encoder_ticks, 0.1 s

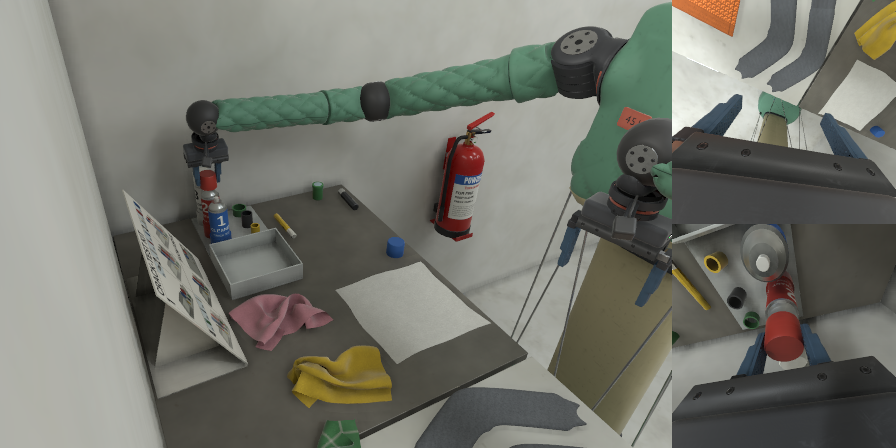R joints 53 54 -42 63 49 -94 90, 859 -772 192, -2 -26 -97, 100 -5 -1, 46. L joints 81 54 -75 138 -89 99 -86, 518 168 384, 0 0 -100, 18 -98 0, 110. Torso joints 856. Base. Camera 1175 442 838, -44 -71 -55, -86 51 3
2648,2667,1569,2760,2608,979,3075,46,2965,2657,1194,3620,1037,3175,1071,110,856,0,0,2048

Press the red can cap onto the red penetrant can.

2641,2662,1569,2753,2604,990,3076,36,2964,2657,1194,3619,1037,3175,1070,110,856,0,0,2048
